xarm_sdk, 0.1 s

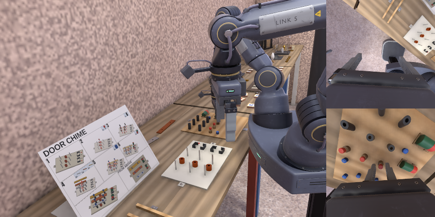R 245 -422 34, 0 0 -100, 1 -100 0, 28. L 349 303 359, 0 0 -100, 0 -100 0, 110. Base. Camera 464 883 651, 5 -92 -38, -100 -2 -9
right.set_servo_cartesian([245.4, -422.4, 34.1, -179.8, 0.1, 0.6])
right.set_gripper_position(214)
left.set_servo_cartesian([349.1, 302.5, 358.9, -180.0, 0.1, 0.0])
left.set_gripper_position(850)
base.move(0.0, 0.0, 0.0)

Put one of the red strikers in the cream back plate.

right.set_servo_cartesian([245.4, -422.5, 34.3, -179.8, 0.0, 0.6])
right.set_gripper_position(0)
left.set_servo_cartesian([349.2, 302.5, 358.9, -180.0, 0.2, 0.0])
